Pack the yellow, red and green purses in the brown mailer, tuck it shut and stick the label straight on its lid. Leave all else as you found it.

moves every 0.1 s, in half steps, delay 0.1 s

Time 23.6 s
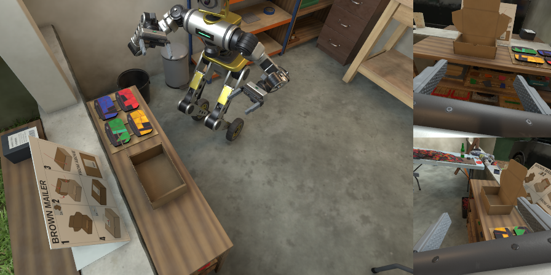C554 R450657473529522407414462465110e403702555 L536688430420516442443512582110e608721514

hold
L500500498
L502496494494498498500
L508490484486496496500
L512486474480492492500
L517480462472488488500e502498486
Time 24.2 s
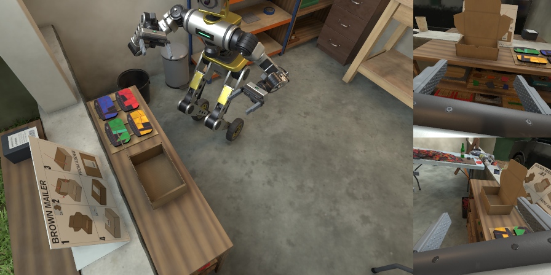C554 R450657473529522407414462465110e403702555 L537687427422514439442519579110e608721512

L523470454462486485500e502496484
L527462448454482481500e500498480
L531454445446478475500e498500478
L537446443439474469500e498498474
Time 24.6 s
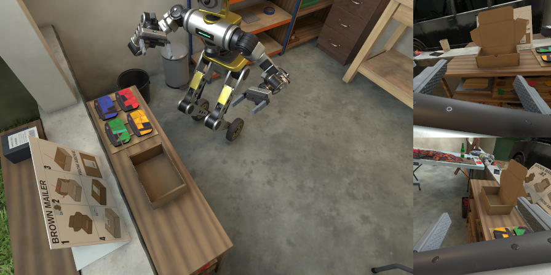C554 R450657473529522407414462465110e403702555 L542680417431502428438549561110e608720508

L541436445433470463500e498498472
L543428449427466459500e497496468
L541418455421462453500
L539410467417456447500
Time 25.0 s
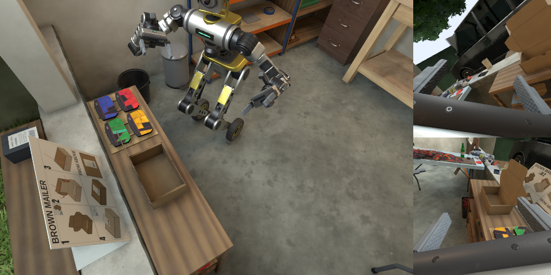C554 R450657473528522407414462465110e403702555 L551665405447478418450586509110e607719501

L534406479415452441500
L526404494413448438500
L514404508409444434500
L500410522405440432500
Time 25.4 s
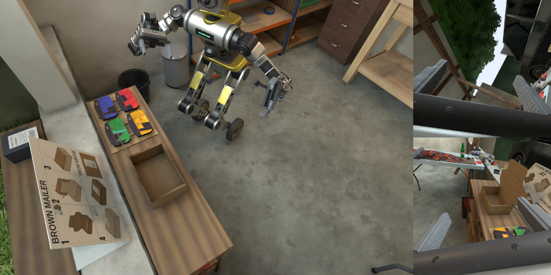C554 R450657473528522407414462465110e403702555 L558644401459445427501579439110e607716492

L487420534403436430500
L473434542403434430500e497478462
L459450547401436430500e499474464
L449470549399438432500e497474464
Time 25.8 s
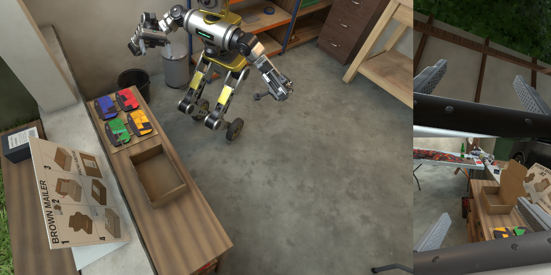C554 R450657473529522407414462465110e403702555 L553627409451424458563503422110e606711483

L439492545397440432500
L437514539395444434500
L439534531397450434500
L444552519399456436500
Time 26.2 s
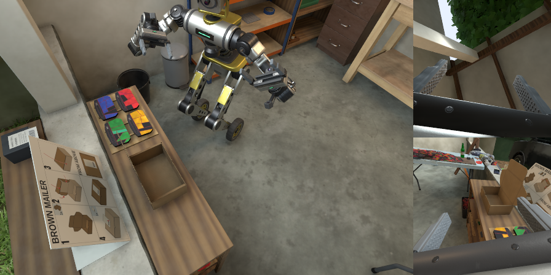C554 R450657473528522407414462465110e403702555 L540627419425435490566426486110e605705476

L452566507403464438500e498470474
L466576497407472438500e498472478
L480582488413478438500e500470480
L496584480421486439500e502470484
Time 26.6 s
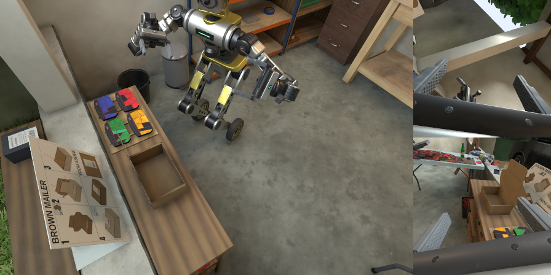C554 R450657473529522407414462465110e403702555 L531642420403475502521422559110e605699471

L510580474431492443500e504470486
L522576474439496445500e504472488
L530570475447500447500e502474488
L536560475455504453500e502474490
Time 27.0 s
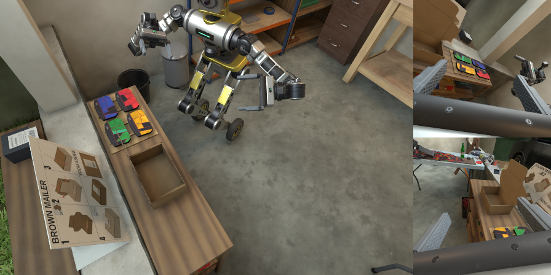C554 R450657473529522407414462465110e403702555 L534660414402519499492461592110e605693469

L540550477463506457500e502478492
L540542481471506463500e502480494
L536534485477506468500e504482498
L532528489484504474500e504486498
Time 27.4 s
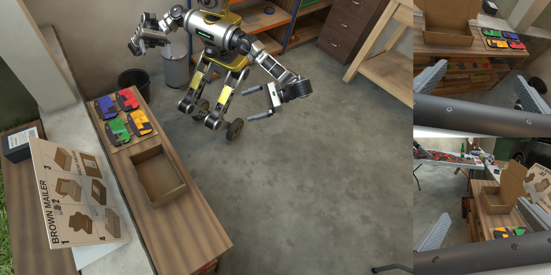C554 R450657473529522407414462465110e403702555 L542670409412546494488490599110e606689467

L524520494488504480500e500492496
L516510496492502486500
L508504498
L502502500500500498500
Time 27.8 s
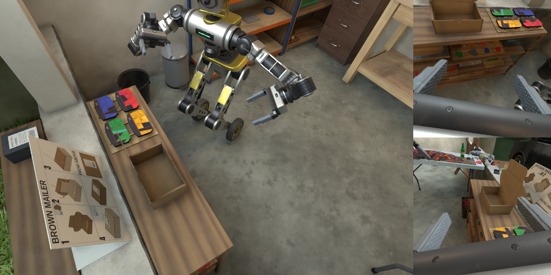C554 R450657473529522407414462465110e403702555 L547674408418557492490500599110e606688467

hold
L500500500
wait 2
R500506502502500502500
R498516504506498506500e490492512
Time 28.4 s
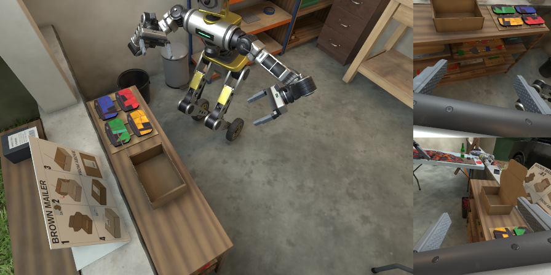C554 R450657473528522407415462465110e403702555 L547674408419558492490500599110e606687467

R494528508510496510500e482484524
R490538512514494514500e477480534
R486548518518492516500e473474542
R480558524522492516500e469468555
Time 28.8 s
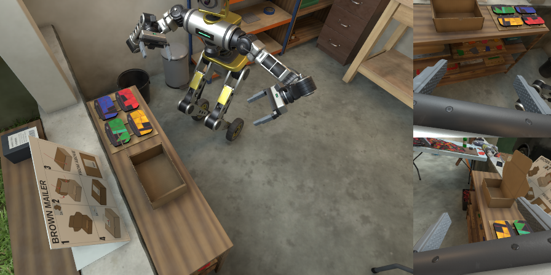C554 R448664475529533410419458458110e398698563 L547674408419557492490500599110e606687467

R473566532526492516500e469462565
R465568541530492515500e471458571
R457570551532492511500e477456578
R453566559532494507500e483454582
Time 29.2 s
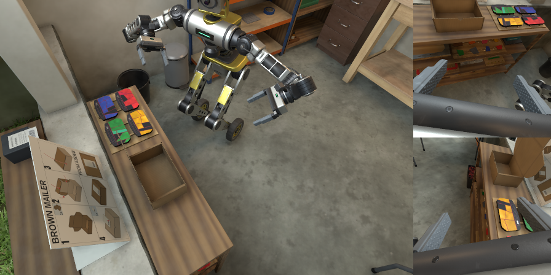C554 R442679483530554421427460445110e392689579 L547674408419557492490500599110e606687467

R449560565532498503500e490450586
R449552571530500497500e498452590
R451544575528502492500e506458592
R455534573524504490500e513458584
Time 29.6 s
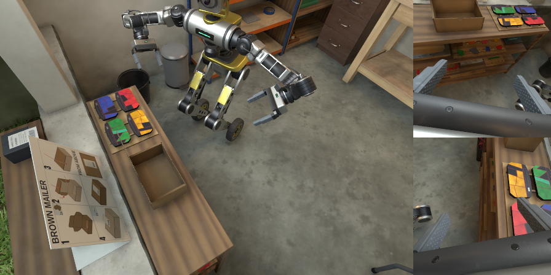C554 R431692498531571436428474436110e392679599 L547674408419557492490500600110e606688467

R461524569520506488500e517464582
R467518565516508484500e523474574
R473512556512510484500e523480564
R477506546508510486500e523480554
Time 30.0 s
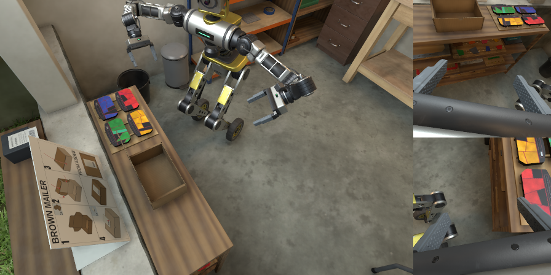C554 R423697513536575444422491438110e397672615 L547674408419557492490500599110e606687467

R483502538504508488500
R486500528504506490500
R492500518502504494500
hold
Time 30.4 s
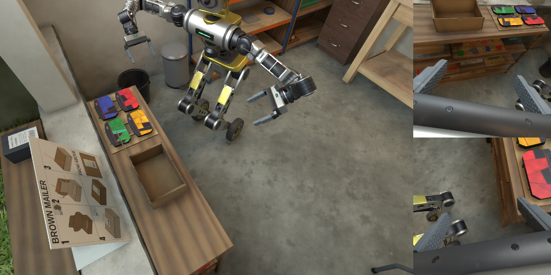C554 R419697521539573444418499442110e401669623 L547674408419557492490500599110e606687467

R500500502
R500500500
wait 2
B500500503
B500500512
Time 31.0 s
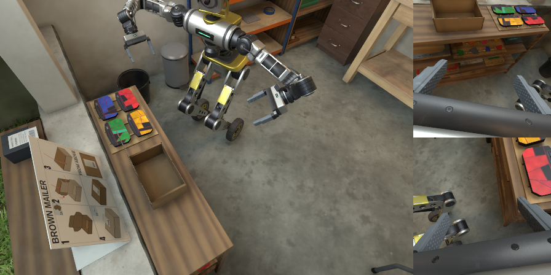C554 R419697521539573444418500442110e401669623 L548674408419558492490500599110e606687468

B501500526
L502500500 B501500540
R502500498 L502500500 B502500552
B502500561
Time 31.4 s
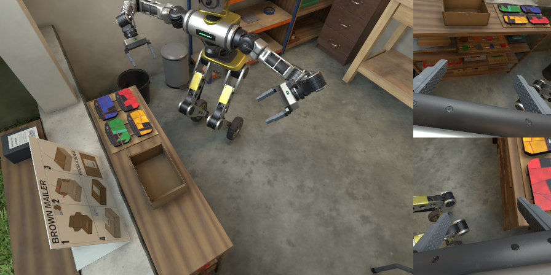C554 R424697510545573449426500433110e394669609 L565674412420557482478500598110e616687478

L502500500 B502500567
B502500570
R500500500 B502500571
B502500568
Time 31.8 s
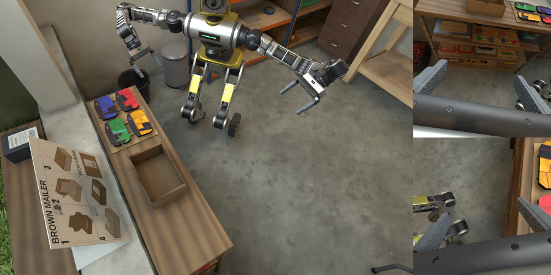C554 R436697490555573460442500419110e386669581 L595674425426557466458500591110e631688500

B502500562
B501500553
B501501542
B501501529
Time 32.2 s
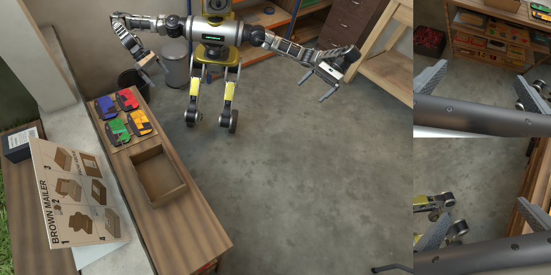C554 R449697478561573470456500410110e384669558 L616674440432557454444500583110e639688520

R498500500 L498500498 B501500514
L496500498 B503499506
B511500509
B523501518
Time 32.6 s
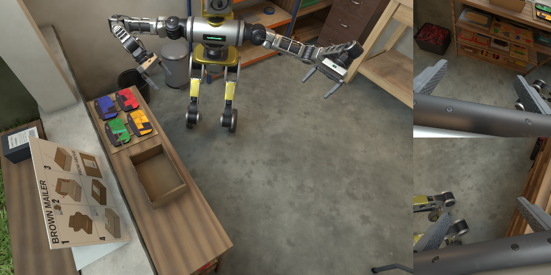C554 R451697473562573472459499409110e384669552 L620674442434557451441500580110e640687522

L502502498 B535501528
B544501537
B552502543
L502502500 B558503548
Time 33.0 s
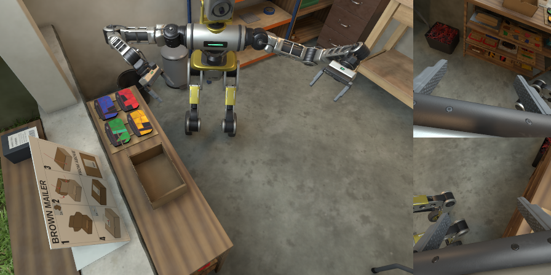C554 R460697449565573479469499405110e385669519 L631674435440557445432500574110e642687517

B562503552
R502500500 B564503554
B564503553
B562503551
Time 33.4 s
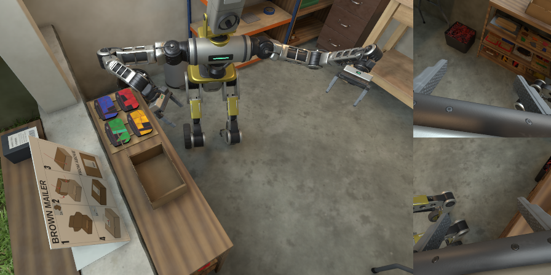C554 R478697412567573490485500401110e392669470 L649674427450557436421500562110e646688510

B557503548
B551502543
B543501537
B534501529
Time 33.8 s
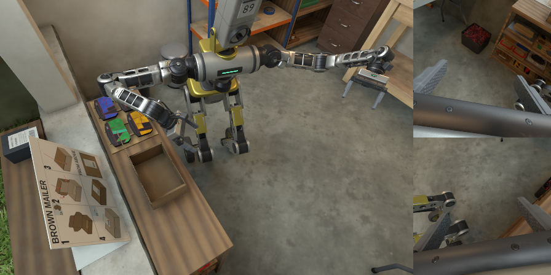C554 R497697385568573499499500400110e404669431 L664674423459558429414500550110e650688505

B524501520
B512500510
R496500502 L498498498 B503500500
B500500491
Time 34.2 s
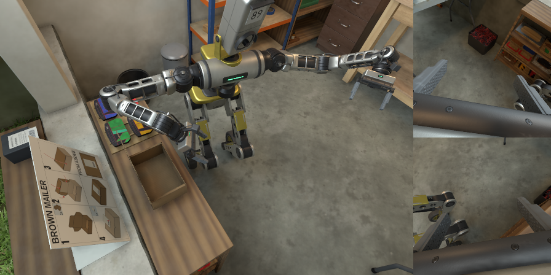C554 R502697378568573501502500400110e408669420 L668674421461558428412500547110e652687503

R500500500 L500500500 B501500482
B502500474
L498500498 B503500465
R498500500 B504500457
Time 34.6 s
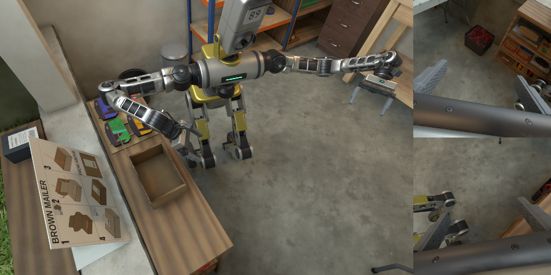C554 R495697380568573496494500400110e404669429 L663674410456557431416500554110e653687493

R498500500 L500500498 B505500449
L500500498 B506500442
B506499436
B506499431
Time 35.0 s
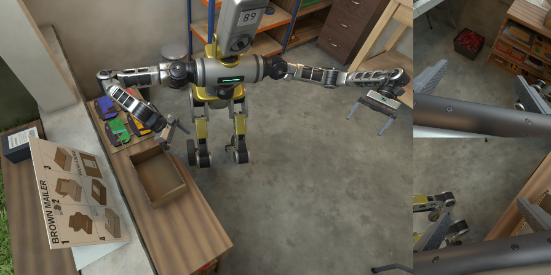C554 R478697385566573484477500403110e397669449 L649674384444558440427500568110e654687468

R498500500 B506500427
B506500424
R500500500502502500500 B506499421
L498500500 B506499420
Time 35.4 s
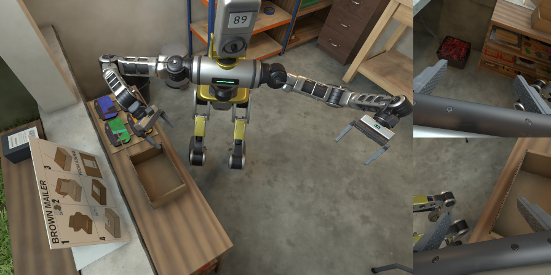C554 R457697395561573469454500411110e394669477 L624674355432558455444500583110e648687435

R500500500500500500500 B506500420
B506500422
B506499424
B506499427
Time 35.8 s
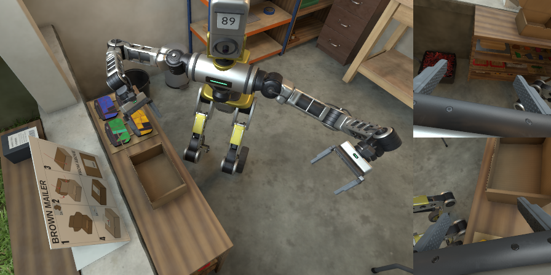C554 R439697412551573455434500425110e398669506 L591674332423558472466500594110e634687404

B506500431
B506500436
B505500442
B504500448
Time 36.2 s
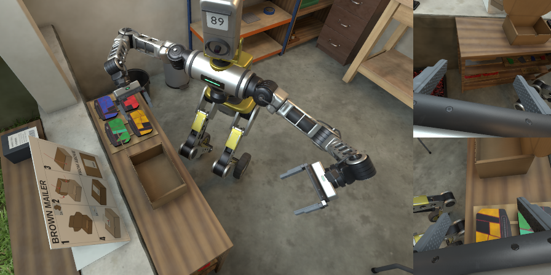C554 R428697427541573446420500439110e406669529 L560674319419558488486500599110e617687381

L502500500 B503500456
L502500500 B503500464
B502500473
R502500498 L502500500 B501500482
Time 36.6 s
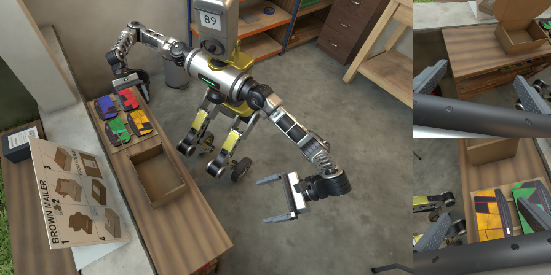C554 R423697438535573441414500449110e413669541 L542674315418558498497500600110e606687370

B501500491
L504500500
R500500498500498500500 L502500500
R500500500
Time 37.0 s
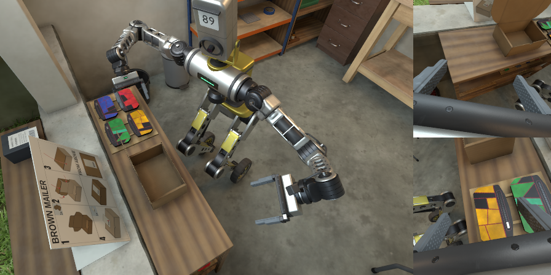C554 R422697439534573441413500450110e413669542 L540674315418558499499500600110e604688369

hold
hold
R500506498500500500494 L500500500
R500536482
R501570466500498500500
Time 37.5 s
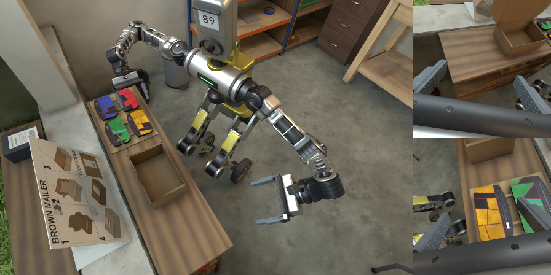C554 R422698438534573441414500450104e412670541 L540674315418557499499500600110e604688369

R501584462
R501582466
R504572478
R504558490
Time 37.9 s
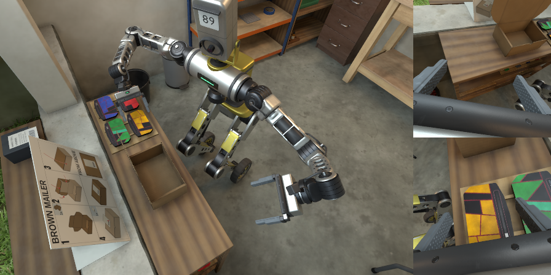C554 R423716430535573442414500449104e408675534 L540674315418558499499500600110e604688369

R504544496
R502532498
R500518500
R500506500
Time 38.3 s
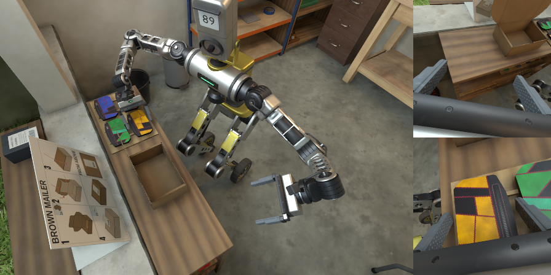C554 R423725430535573442414500449104e408677533 L540674315418558499499500600110e604688369

hold
hold
R500500500500500500474
hold
hold
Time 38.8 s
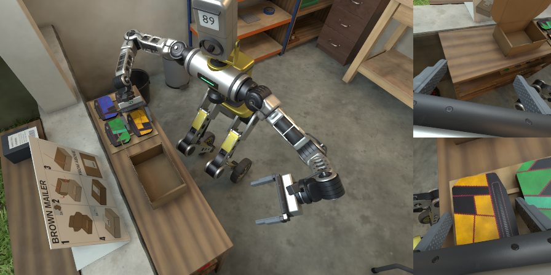C554 R423726429535573441414500449091e408677533 L540674315418558499499500600110e604688369

hold
R502484496
R504454490
R512436474
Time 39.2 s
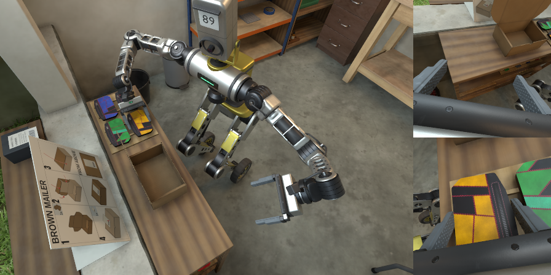C554 R423723429535573441414500449091e408677533 L540674315418558499499500600110e604688369

R523436450
R531444429
R533448419e468508409
R536458413
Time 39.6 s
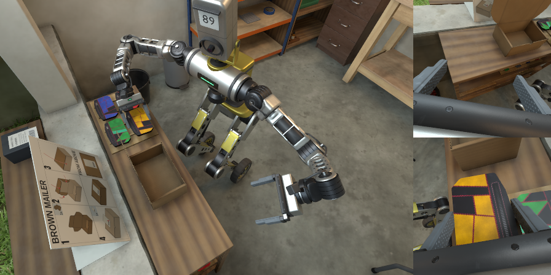C554 R429710417535573442414500449091e401679517 L540674315418558499499500600110e604688369

R542472409
R546486407
R546494407
R546498405
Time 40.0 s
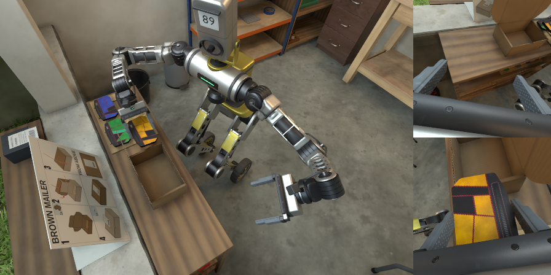C554 R438704396535574442414500449091e399681492 L540674315418558499499500600110e604688369

R548498405
R548500405
R546500405
R546500405
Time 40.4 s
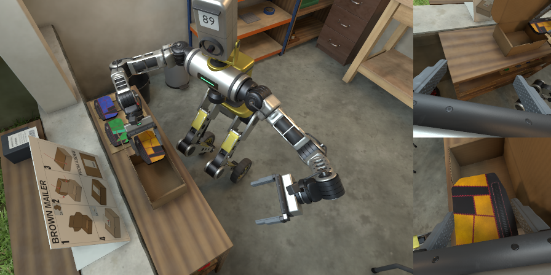C554 R448704375535574442414501449091e404681469 L540674315418558499499500600110e604688369

R546498405
R537500427
R515500466
R500500494
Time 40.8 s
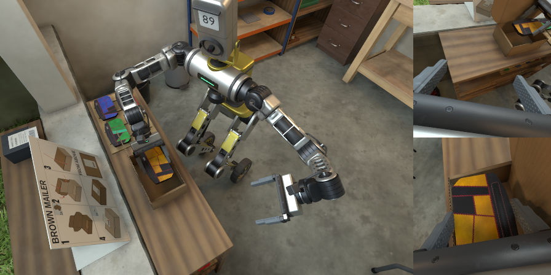C554 R457704358535574442414500449091e411680455 L540675315418558499499500600110e604688369

hold
hold
R498532498
R498564496
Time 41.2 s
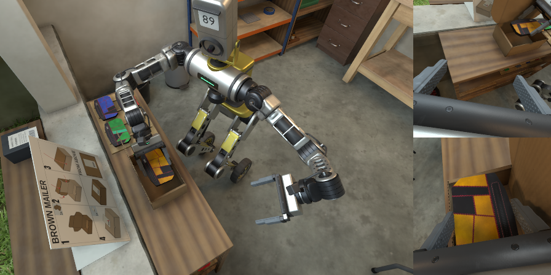C554 R457704357535573441414500449091e411681455 L540674315418557499499500600110e604688369

R498576494
R498572496
R498562498
R498550498
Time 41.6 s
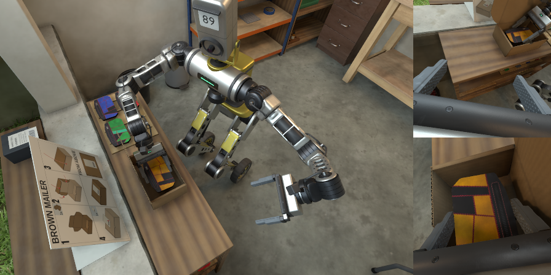C554 R456721356535573442414500449091e413689456 L540674315418557499499500600110e604688369

R498538498
R500526500
R502514502
hold
